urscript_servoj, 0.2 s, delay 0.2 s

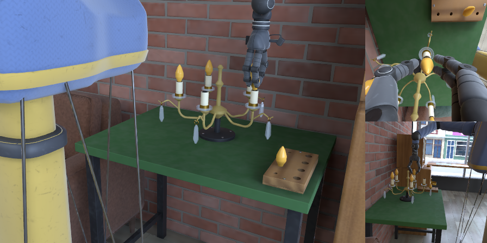R joints 107 42 -124 114 -65 2 -22, 686 -258 255, -1 0 -100, -100 0 1, 35, tips 0 -30 177, 15 28 178, -15 28 178. Torso joints 850. Base. Camera -544 -728 520, 80 51 -32, 54 -84 2
servoj([1.8601, 0.7406, -2.1690, 1.9840, -1.1258, 0.0401, -0.3812])
rq_move(197)
set_thumb([0.000, -0.030, 0.177])
set_index([0.015, 0.028, 0.178])
set_middle([-0.015, 0.028, 0.178])
set_torso([0.850])
set_base([0.000, 0.000, 0.0000])

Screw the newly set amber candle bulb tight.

servoj([1.9075, 0.7066, -2.2428, 1.9858, -1.0706, 0.0608, -1.1543])
rq_move(196)
set_thumb([0.000, -0.029, 0.177])
set_base([0.000, 0.000, 0.0003])
